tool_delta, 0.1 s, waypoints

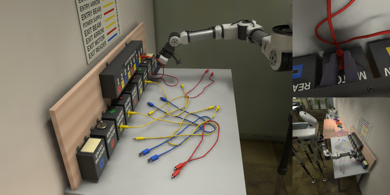R 7 587 1414, -51 85 12, -22 0 -98, 12. Base. Camera 643, -4 47 88, 100 8 0

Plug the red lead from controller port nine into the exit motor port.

R495499503500499501489 B500500500
